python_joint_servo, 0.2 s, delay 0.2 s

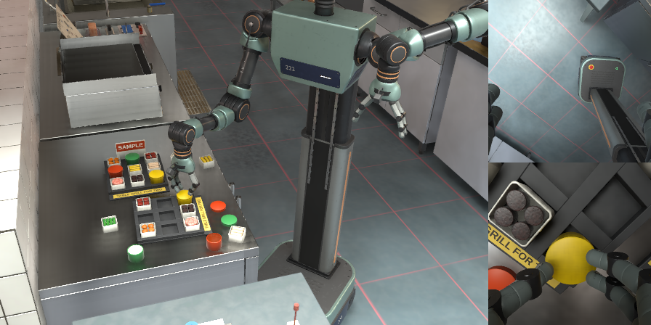R joints 14 6 88 6 -102 88, 494 -277 70, 0 0 -100, 3 -100 0, 31, tips 0 -24 146, 12 24 146, -12 23 147. L joints 13 120 139 -60 77 -48, 314 327 442, 0 0 -100, 0 -100 0, 126, tips 0 75 145, 12 -74 147, -12 -74 147. Torso joints 890. Base. Camera 1735 737 1226, -71 -44 -55, -53 84 2
right.servo_j([0.249, 0.111, 1.533, 0.110, -1.781, 1.539])
right.gripper.move(0.031)
right.move_thumb(0.000, -0.024, 0.146)
right.move_index(0.012, 0.024, 0.146)
right.move_middle(-0.012, 0.023, 0.147)
left.servo_j([0.222, 2.102, 2.425, -1.043, 1.341, -0.840])
left.gripper.move(0.126)
left.move_thumb(0.000, 0.075, 0.145)
left.move_index(0.012, -0.074, 0.147)
left.move_middle(-0.012, -0.074, 0.147)
torso.move(0.890)
base.move(0.000, 0.000, 0.000)

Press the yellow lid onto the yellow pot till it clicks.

right.servo_j([0.257, 0.106, 1.445, 0.104, -1.705, 1.530])
right.gripper.move(0.010)
right.move_thumb(0.000, -0.018, 0.144)
right.move_index(0.012, 0.020, 0.145)
right.move_middle(-0.012, 0.018, 0.147)
left.servo_j([0.190, 2.165, 2.413, -1.013, 1.286, -0.871])
